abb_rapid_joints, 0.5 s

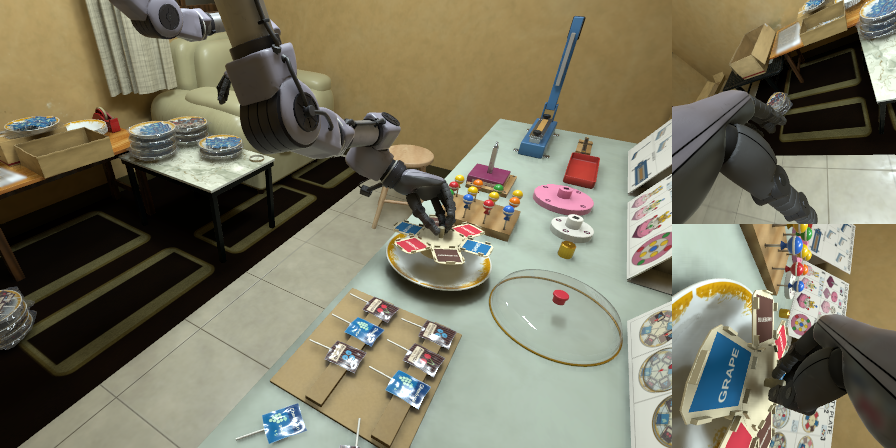R joints -5 21 81 136 70 -151, 340 -526 108, -41 -70 -59, 86 -51 1, 9, tips 15 33 125, 21 57 127, 5 57 126, -11 49 122, -29 50 109. L joints 39 -3 52 147 105 -62, 568 236 210, 8 -2 -100, 49 -87 6, 96, tips 15 12 123, 26 -105 124, 5 -106 125, -16 -106 122, -40 -102 103. Torso joints 670. Base. Camera -404 -703 572, 73 43 -54, 52 -85 3
T_ROB_R: MoveAbsJ [-4.7,20.5,80.7,136.0,69.7,-151.2], vmax, fine, tool0;
T_ROB_R: g_MoveTo 9.1;
T_ROB_R: Set_thumb [15.3,33.1,125.1];
T_ROB_R: Set_index [21.3,57.3,127.1];
T_ROB_R: Set_middle [5.0,57.1,125.6];
T_ROB_R: Set_ring [-10.9,48.8,122.0];
T_ROB_R: Set_little [-28.6,49.6,109.5];
T_ROB_L: MoveAbsJ [39.5,-2.8,51.6,146.6,105.2,-62.5], vmax, fine, tool0;
T_ROB_L: g_MoveTo 96.0;
T_ROB_L: Set_thumb [15.0,12.0,123.1];
T_ROB_L: Set_index [25.9,-105.4,124.4];
T_ROB_L: Set_middle [5.0,-106.2,125.3];
T_ROB_L: Set_ring [-16.1,-106.4,121.7];
T_ROB_L: Set_little [-39.7,-102.0,103.2];
Set_torso [669.8];
Set_base [0.0,0.0,0.0];

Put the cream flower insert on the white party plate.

T_ROB_R: MoveAbsJ [-5.8,21.5,84.3,137.5,71.9,-152.9], vmax, fine, tool0;
T_ROB_R: g_MoveTo 31.0;
T_ROB_R: Set_thumb [15.3,22.5,124.4];
T_ROB_R: Set_index [22.6,69.8,125.5];
T_ROB_R: Set_middle [5.0,69.1,125.0];
T_ROB_R: Set_ring [-13.2,69.7,121.9];
T_ROB_R: Set_little [-33.3,70.2,109.4];
